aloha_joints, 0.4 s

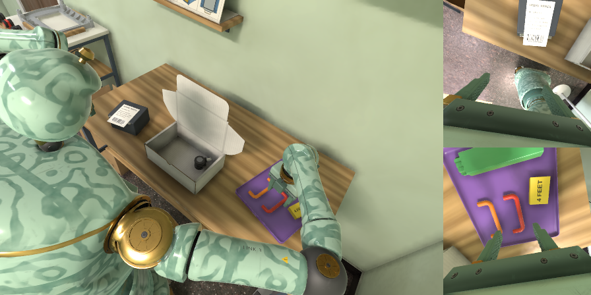R joints 120 76 -107 104 122 -102 82, 496 -434 87, 1 -1 -100, -39 -92 0, 64. L joints 147 72 -106 140 154 -117 106, 361 276 211, 0 0 -100, 0 -100 0, 110. Torso joints 171. Base. Camera 31 -388 779, 59 24 -77, 49 -87 11
[2.574, 1.254, -1.858, 2.435, 2.687, -2.040, 1.854, 1.00, 2.094, 1.329, -1.874, 1.819, 2.138, -1.773, 1.430, 0.58, 0.171, 0.000, 0.000, 0.000]

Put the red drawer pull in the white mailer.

[2.574, 1.253, -1.858, 2.435, 2.687, -2.040, 1.855, 1.00, 2.077, 1.321, -1.870, 1.755, 2.143, -1.767, 1.376, 0.58, 0.171, 0.000, 0.000, 0.000]
